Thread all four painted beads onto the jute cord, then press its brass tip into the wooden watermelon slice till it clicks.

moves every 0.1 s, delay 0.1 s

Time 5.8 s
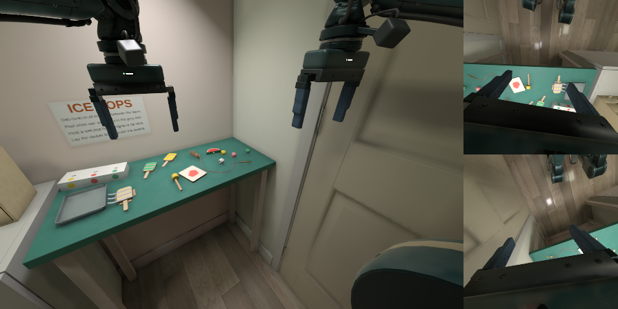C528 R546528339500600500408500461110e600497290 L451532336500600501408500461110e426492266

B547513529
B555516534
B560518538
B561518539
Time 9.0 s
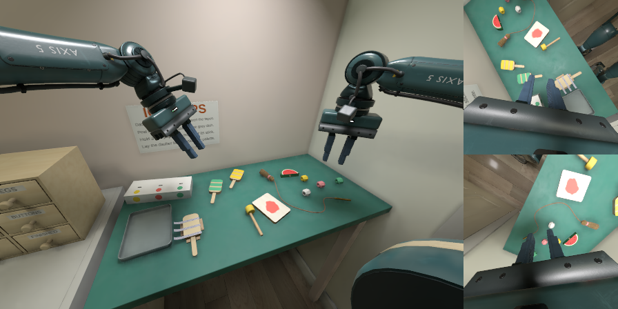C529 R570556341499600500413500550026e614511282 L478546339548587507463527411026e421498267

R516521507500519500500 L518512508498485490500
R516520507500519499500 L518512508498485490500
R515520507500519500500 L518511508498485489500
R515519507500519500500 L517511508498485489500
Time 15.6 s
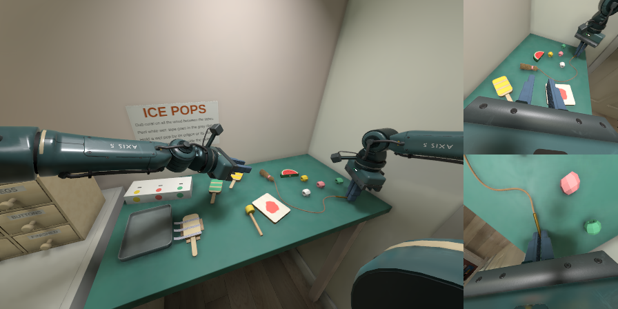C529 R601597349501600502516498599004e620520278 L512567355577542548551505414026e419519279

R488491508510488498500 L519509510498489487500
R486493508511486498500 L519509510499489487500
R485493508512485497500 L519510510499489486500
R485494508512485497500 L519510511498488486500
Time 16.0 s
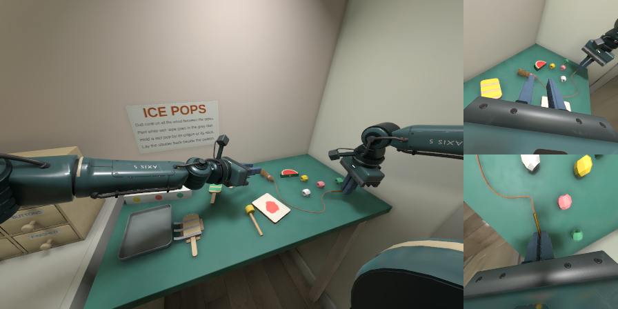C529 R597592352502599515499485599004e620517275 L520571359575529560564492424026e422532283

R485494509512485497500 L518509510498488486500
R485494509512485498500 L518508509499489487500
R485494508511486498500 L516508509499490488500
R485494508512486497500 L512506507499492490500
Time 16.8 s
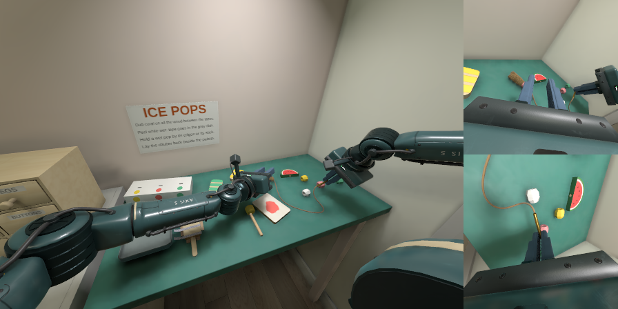C529 R583586359496587549455454577004e620515269 L531577366563510577575468442026e433559285

R484493508511485498500 L500499499500500500500
R483493508512485498500
R483493508512485497500 L500500500
R483493507512485497500
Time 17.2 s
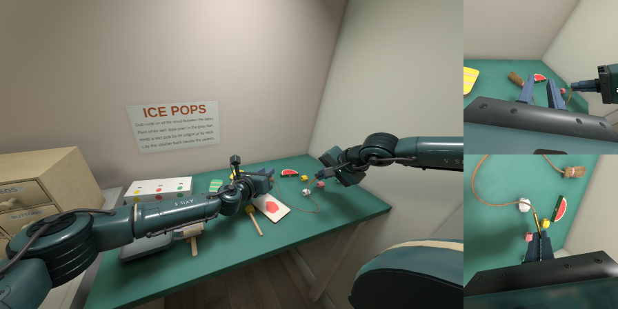C529 R576583363487578561438445556004e621516268 L531577365563510577575467442026e433559285

R483492507512486497500
R483492506512485498500
R483493506511485498500
R484494506511485497500
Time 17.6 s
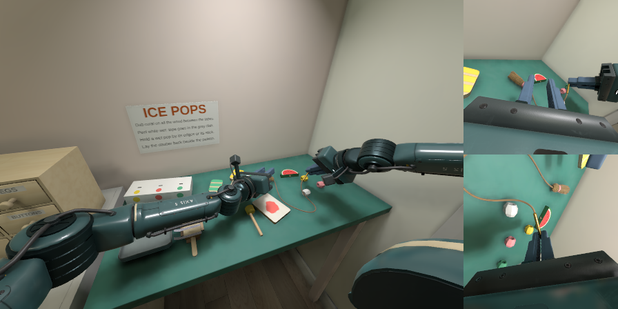C529 R568580366475567570426440530004e622517268 L531577366563510577575467442026e433560285

R483494505511485497500
R483494505511484498500
R483493505511484498500
R483493504511485498500
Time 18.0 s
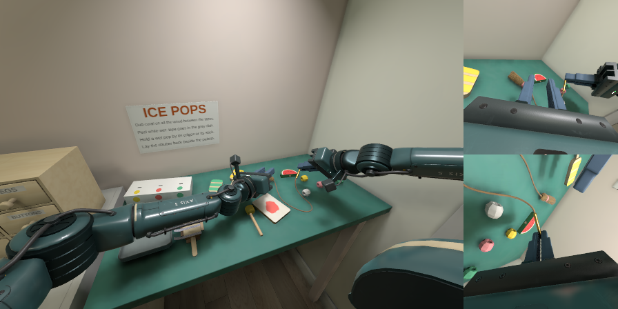C529 R561577368460556573420441502004e622518270 L531577366563510577575467442026e433560285

R483494504510485498500
R483494504510485497500
R482494504511484497500
R483494503511484498500
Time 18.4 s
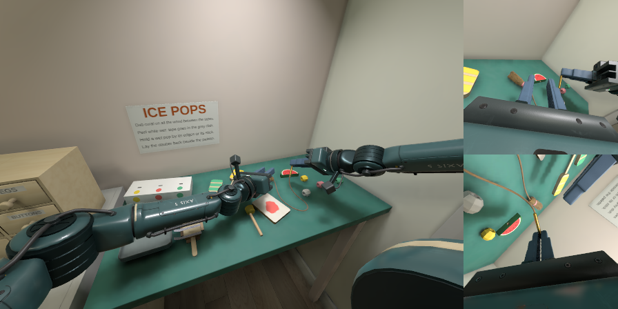C529 R554575370446547570420446474004e616510276 L531577366563510577575467442026e433560285

R483495502510484498500
R483494502511484498500
R483494503511485498500
R483494503510485498500
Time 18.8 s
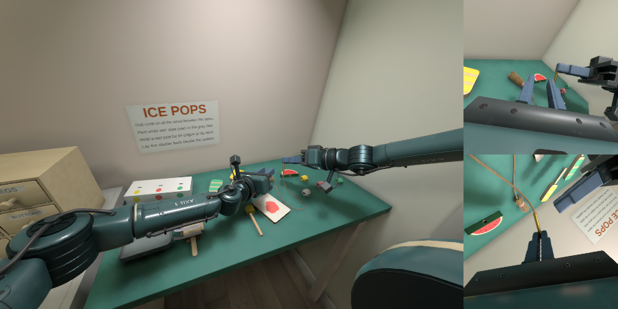C529 R546572371431538562428455447004e612507283 L531577366563510577575467442026e433559285

R483495502510484498500
R484495502511484498500
R484495502511485498500
R485495502510486498500
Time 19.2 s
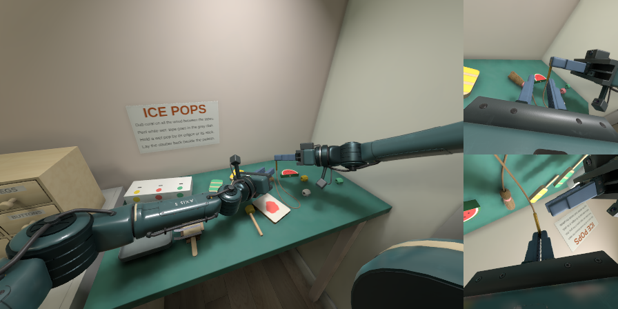C529 R539570372419532549442467425004e610509289 L531577366563510577575467442026e433559285

R486495501509486498500
R489497501507489498500
R493498501505493499500
hold
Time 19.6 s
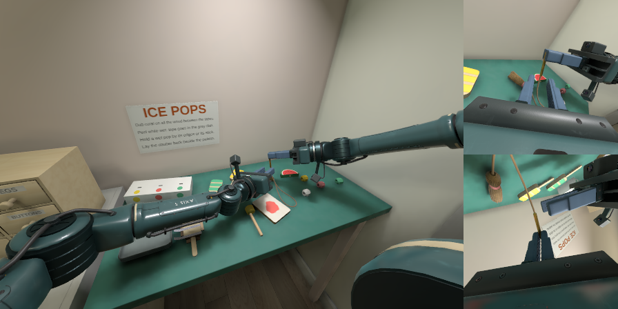C529 R533568373411529536457479412004e607511295 L531577366563510577575467442026e433559285

R499499500
hold
hold
hold
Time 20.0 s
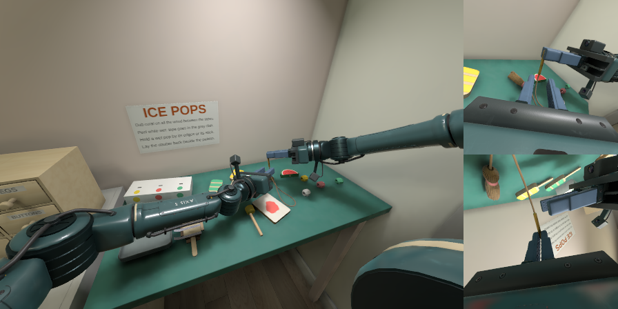C529 R532568373410528535460481410004e606511296 L531577366563510577575467442026e433559285

L501499504
L502499508
L505499511
L507500511
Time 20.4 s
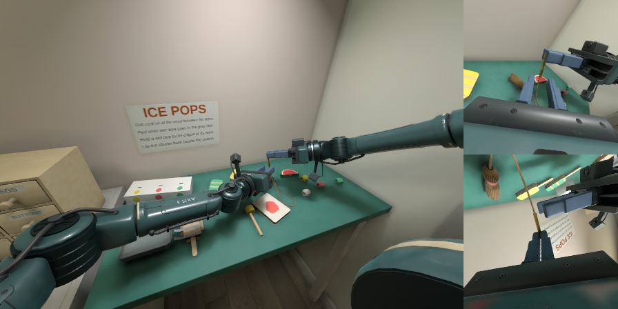C529 R532568373411528535459481411004e606511296 L532577368563510577575467442026e434559286

L507500509
L506500507
L503501504500500501500
hold
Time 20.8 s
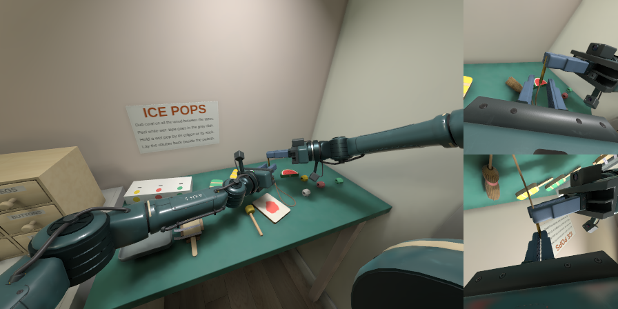C529 R532568373411528535459481411004e606511296 L534577372563510577575467442026e439560286

hold
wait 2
L499499501
hold
hold
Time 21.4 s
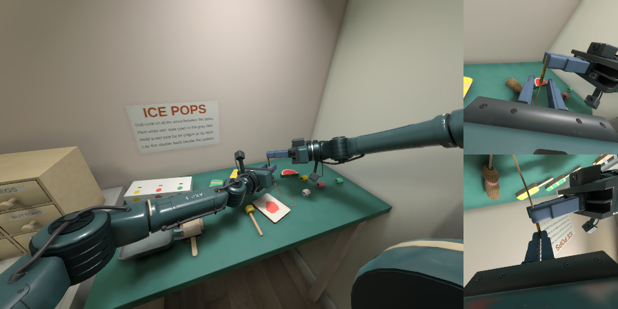C529 R532568373411528535459481411004e606511296 L534577372563510577575468442026e440559286

hold
L500501500500500500474
hold
L500500500
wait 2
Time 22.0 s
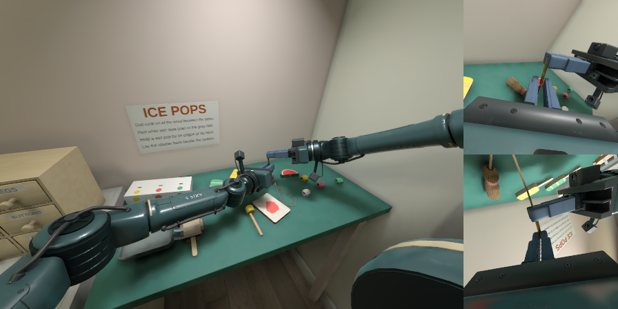C529 R532568373411528535459481411004e606511296 L534577372563510577575468442007e440559286

hold
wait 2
R501500500501500499536
R501498500
R504492500500500500500
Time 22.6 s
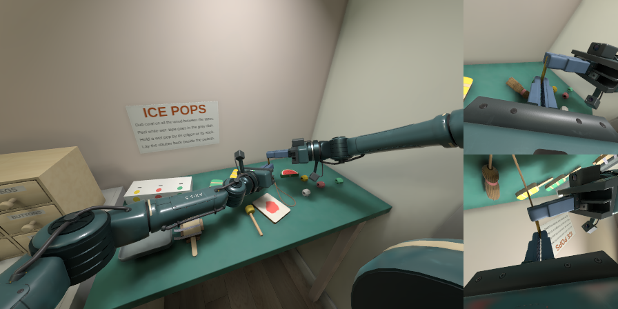C529 R532568373411528535459482410005e606511296 L534577372563510577575468442004e440559286

R506487500499501500500
R510487501498504500500
R513490502496508500500e499487489
R515497503494512500500
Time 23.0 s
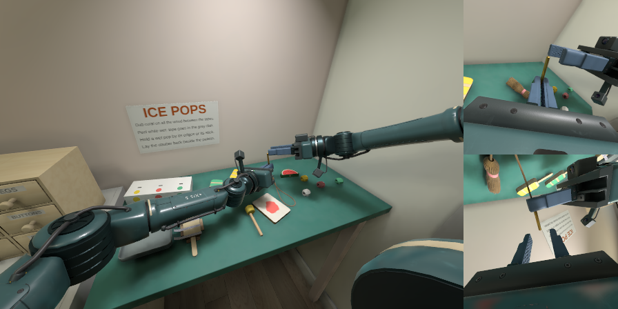C529 R535563373412529537457481412040e606508293 L534577372563510577575468442004e440559286

R516503503493515500500
R517506503492516500500
R517507503492517500500
R517507503492517500500
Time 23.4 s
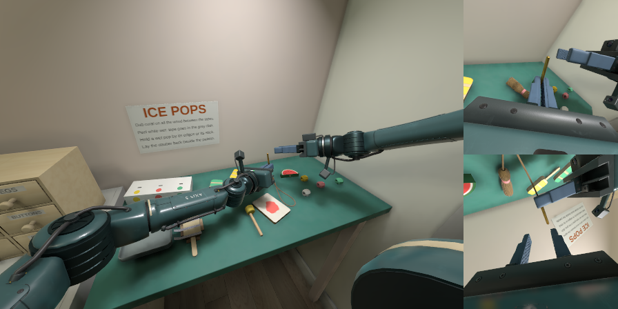C529 R542563375421533551440472425040e607504287 L534577372563510577575468442004e440559286

R518507503491517500500
R518507503491516500500
R517508503492516500500
R518508502492517500500
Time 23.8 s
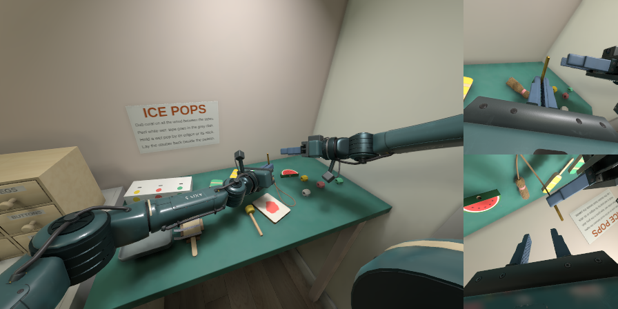C529 R549566376435541565424464446040e609503282 L534577372563510577575468442004e440559286

R518507501492517500500
R518506502492517500500
R518508502491517500500
R518508501491516500500
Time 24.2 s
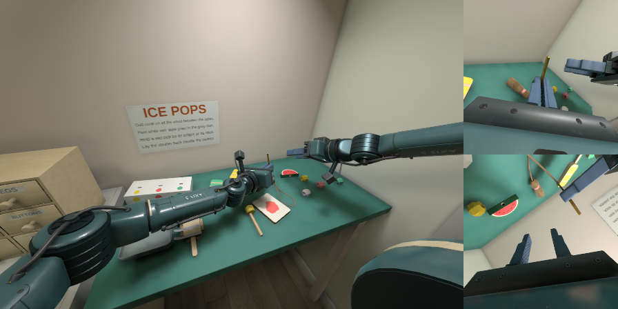C529 R557569377453549574413459472040e614507277 L534577372563510577575468442004e440559286

R518507501492516500500
R519507501492517500500
R519508501492517500500
R518507500492517499500
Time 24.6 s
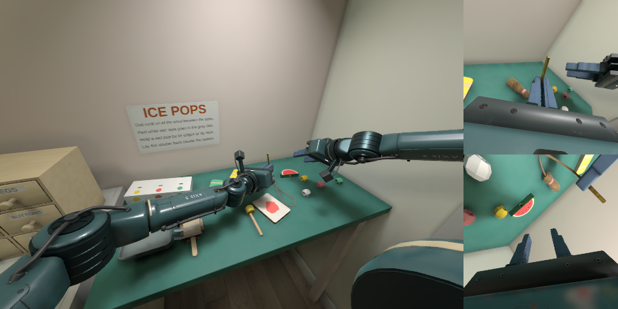C529 R565573377472558576410456500040e618514275 L534577372563510577575468442004e440559286

R518507500491517500500
R518508500491517500500
R518508500492517500500
R517507499492516500500
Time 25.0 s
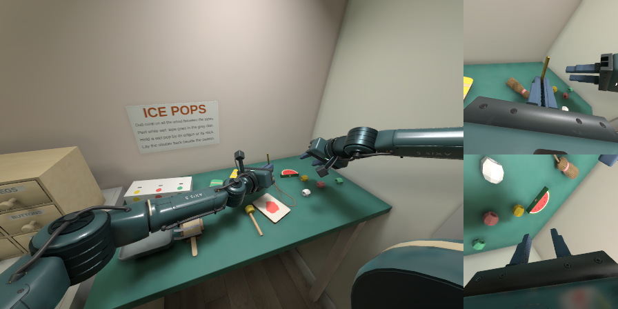C529 R573576377491568573414458528040e618515277 L534577372563510577575468442004e440559286

R517507499492516500500
R518507499492517500500
R518507498491517500500
R517507498491517500500
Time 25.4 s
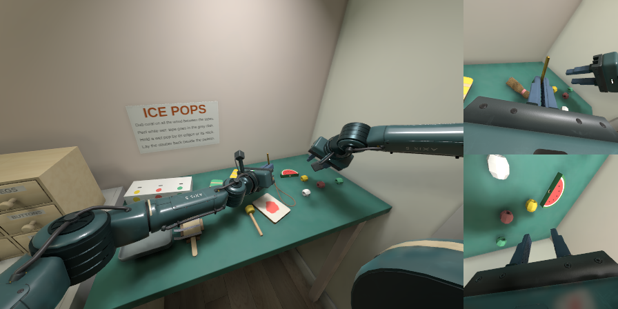C529 R581579376508576564424463554040e617517281 L534577372563510577575468442004e440559286

R516507498492516500500
R517507498492516500500
R517506498492517500500
R516507498492517500500
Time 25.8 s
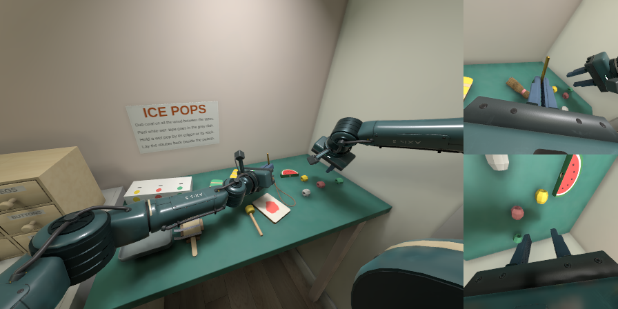C529 R588582375523584550440471575040e615517286 L534577372563510577575468442004e440559286

R516507498492516500500
R516506498492516500500
R516506497491517500500
R516506497491517500500
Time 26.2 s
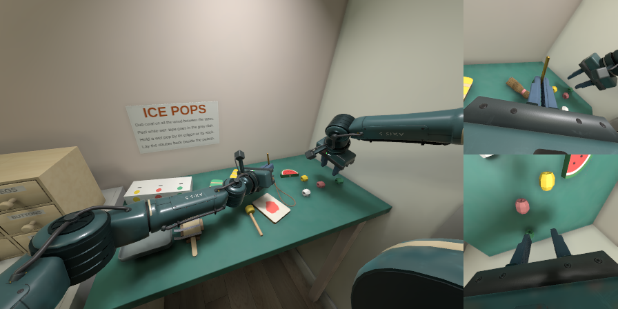C529 R596585374533589532462481590040e611515293 L534577372563510577575468442004e440559286

R515506498492516500500
R514506498493515500500
R513506497493515500500
R510504498494511500500
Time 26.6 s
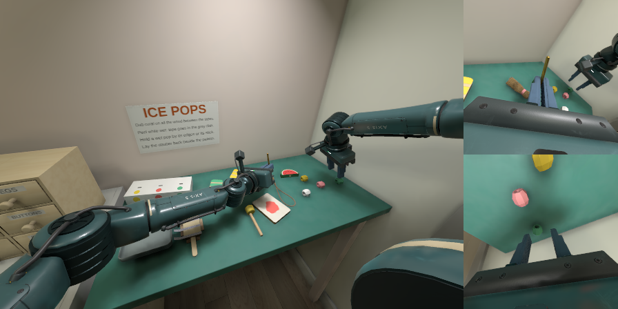C529 R602588373539591512485493599040e605513299 L534577372563510577575468442004e440559286

R506502499496507500500
R503501499
R501500499500501500500
hold
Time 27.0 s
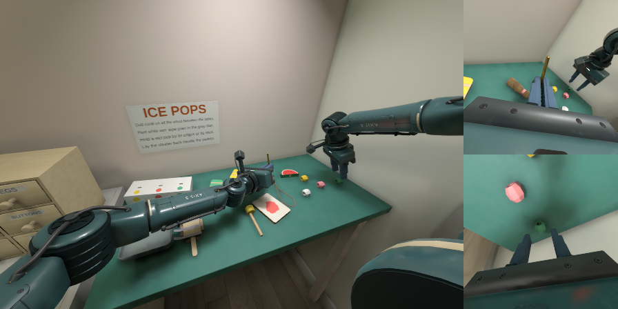C529 R605589372539592501497500600040e602514303 L534577372563510577575468442004e440559286

R500500500
hold
hold
R503506500
R506512500499499500500
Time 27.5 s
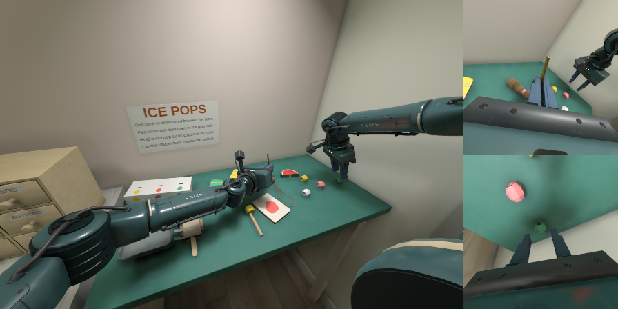C529 R606589372539592502498499600040e602514303 L534577372563510577575468442004e440559286

R508518500
R507520501500499500500
R505517501
R503512500
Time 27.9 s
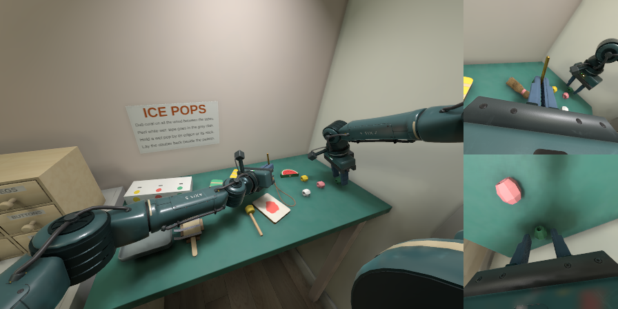C529 R609597372539592501496500600040e603517304 L534577372563510577575468442004e440559286

R501506500
hold
hold
R500500500500500500460
hold
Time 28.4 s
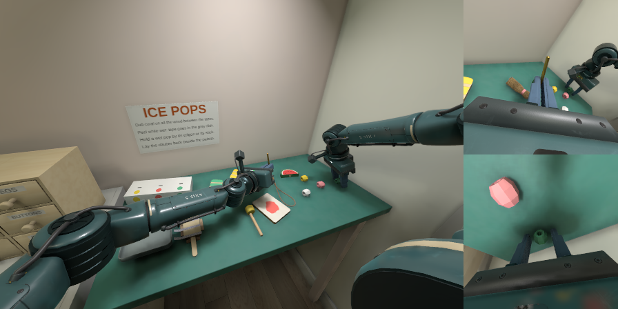C529 R609599372539592501496500600040e603518304 L534577372563510577575468442004e440559286

hold
hold
hold
hold
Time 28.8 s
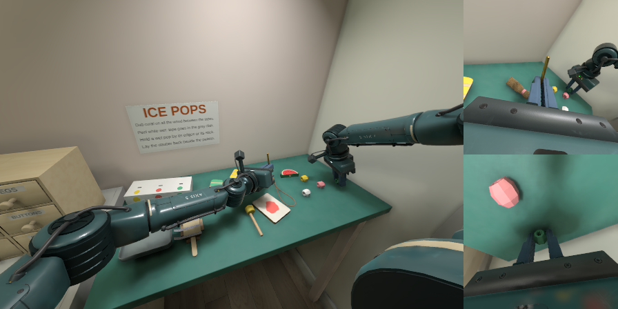C529 R609599372539592501496500600023e603518304 L534577372563510577575468442004e440559286

R500499500
R499495500500500501500
R496489500500500503500
R489481500500502508500
R480475500501505512500
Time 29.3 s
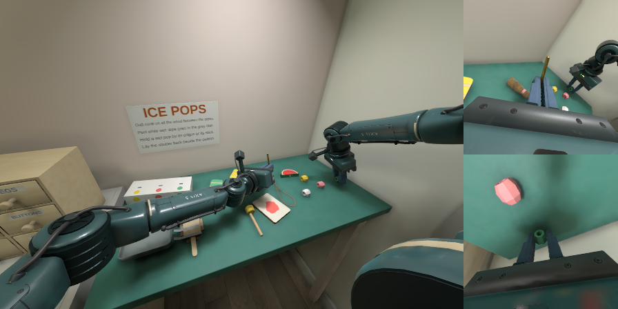C529 R608596372536593501497500600023e603517304 L534577372563510577575468442004e440559286

R470477500501506515500
R463481501501507517500
R460483501500507518500
R459483501501507518500
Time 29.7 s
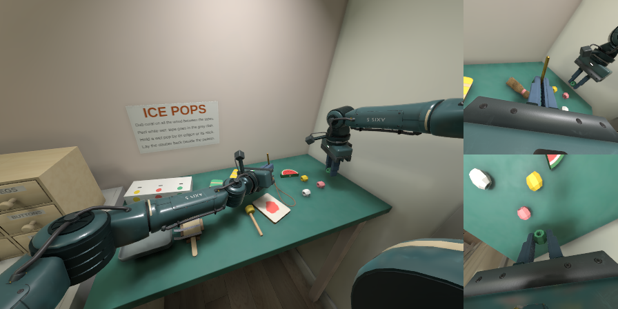C529 R594586373514599500507499600023e605516301 L534577372563510577575468442004e440559286

R459484501501507518500
R459483501501507518500
R460483501501507518500
R459482502501507518500
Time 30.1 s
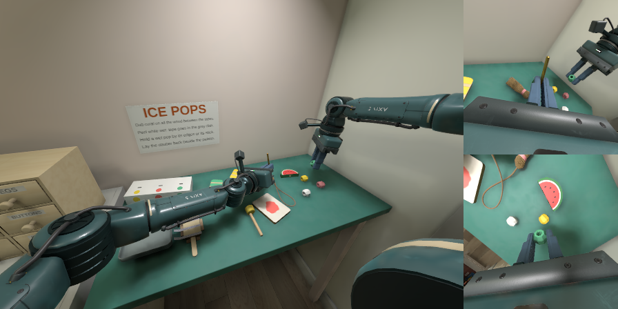C529 R576579373487599502517500598023e605516301 L534577372563510577575468442004e440559286

R458482502501506518500
R458481501501506518500
R458481502501507518500
R458480503501507518500
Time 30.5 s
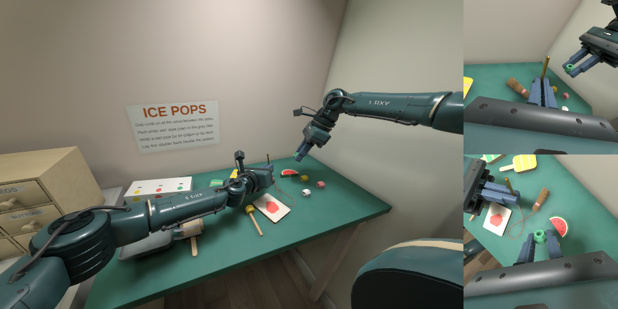C529 R558571374462592507527504596023e606516300 L534577372563510577575468442004e440559286

R458480502500507518500
R459479502501507518500
R460481502501507518500
R463484502501507518500
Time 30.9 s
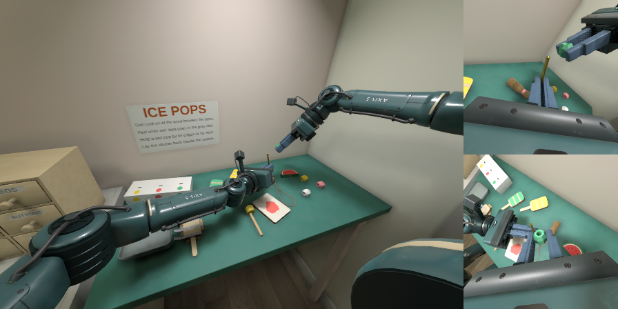C529 R540562375440579513535511593023e606517301 L534577372563510577575468442004e440559286

R471494502501506516500
R480503502501505513500
R489507501501503509500
R496506500500502505500
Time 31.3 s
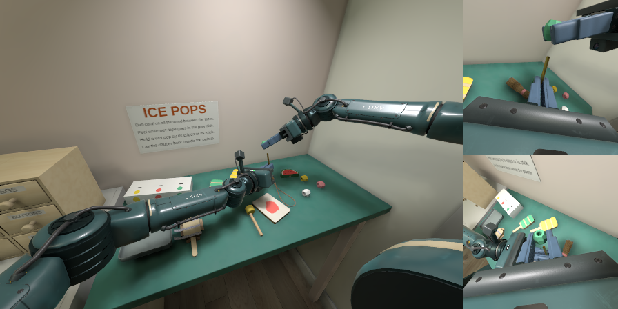C529 R529561376426564520540518590023e607520301 L534577372563510577575468442004e440559286

hold
R500501500500500500500
R500500500
hold
hold
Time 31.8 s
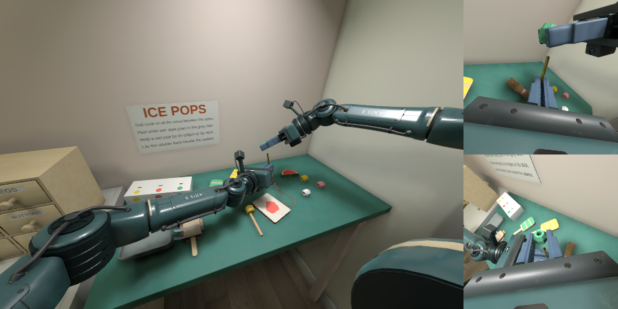C529 R528562376424562520540519590023e608522301 L534577372563510577575468442004e440559286

R502502499
R503503498
R505504497
R505504497
R504506497
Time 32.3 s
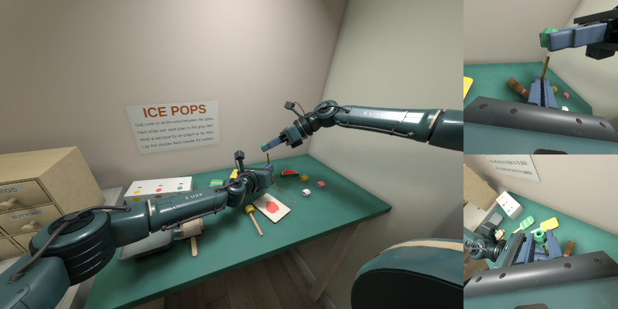C529 R529563375424562520540519590023e609523300 L534577372563510577575468442004e440559286

R503507498
R502509498
R502511497
R502511497
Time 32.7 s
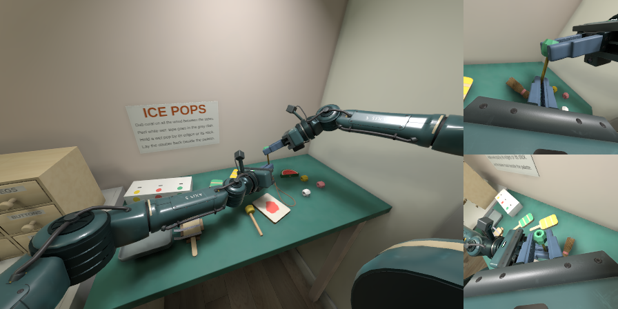C529 R531566374424562520540519590023e610525299 L534577372563510577575468442004e440559286

R502510497
R501506498
hold
hold
